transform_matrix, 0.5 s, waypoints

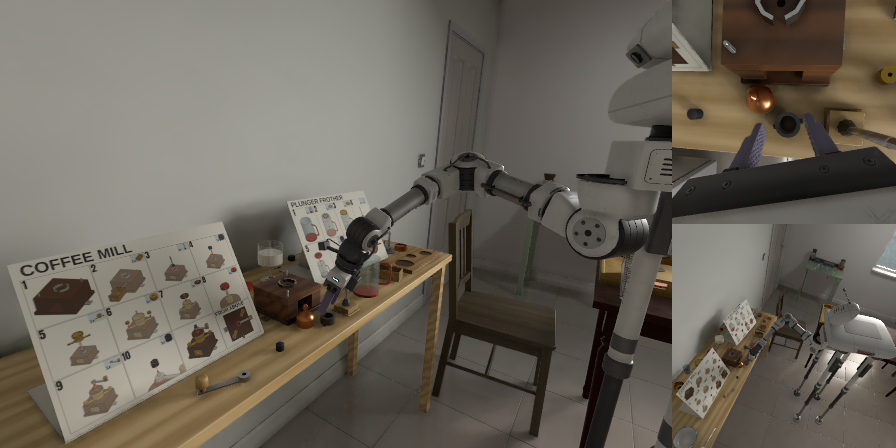R 815 65 55, 39 3 -92, 5 -100 -1, 54. Base. Camera 446 849 490, 40 -88 -24, -91 -42 3
matrix: 0.921 0.051 0.387 0.815 0.043 -0.999 0.028 0.065 0.388 -0.009 -0.921 0.055; gripper: 0.054
base: 0.000 0.000 0.000

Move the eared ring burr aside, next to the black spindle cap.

matrix: 0.921 0.053 0.387 0.815 0.046 -0.999 0.029 0.062 0.388 -0.009 -0.922 0.025
